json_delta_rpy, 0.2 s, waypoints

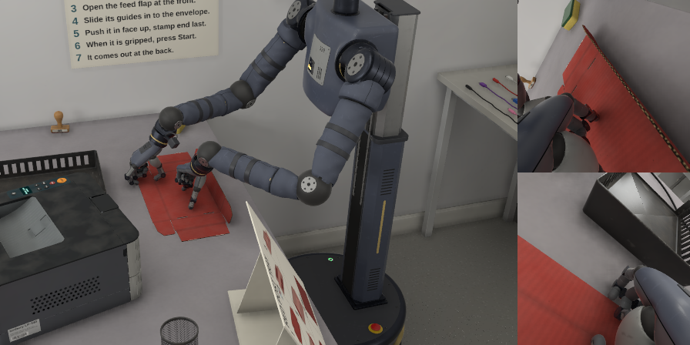R 608 -114 -1, -10 0 -100, 100 2 -10, 29, tips 16 17 107, 16 78 107, 6 44 74, -10 40 66, -22 39 60. L 504 11 12, 28 1 -96, 2 100 2, 61, tips 10 3 125, 11 -100 125, 6 -45 63, -10 -43 57, -22 -42 51. Base. Camera 894 1785 1176, -28 -81 -51, -95 31 3

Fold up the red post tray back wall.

{"right": {"position": {"x": -8.4, "y": -2.3, "z": -3.0}, "rotation": {"roll": -0.1, "pitch": 0.5, "yaw": -0.1}, "grip": 0.30, "thumb": {"thumb_x": 0.0, "thumb_y": 0.4, "thumb_z": -0.1}, "index": {"index_x": -0.3, "index_y": -0.9, "index_z": 0.4}, "middle": {"middle_x": 0.0, "middle_y": 0.0, "middle_z": 0.1}, "little": {"little_x": 0.2, "little_y": 0.0, "little_z": 0.1}}, "left": {"position": {"x": -3.9, "y": 4.3, "z": -17.0}, "rotation": {"roll": 2.0, "pitch": 1.4, "yaw": -0.5}, "grip": 0.48, "thumb": {"thumb_x": 4.1, "thumb_y": -8.4, "thumb_z": 1.9}, "index": {"index_x": 3.8, "index_y": 9.6, "index_z": 3.0}, "middle": {"middle_x": 0.0, "middle_y": 0.5, "middle_z": 0.2}, "ring": {"ring_x": -0.1, "ring_y": 0.3, "ring_z": 0.6}, "little": {"little_x": 0.3, "little_y": 0.0, "little_z": -0.1}}}
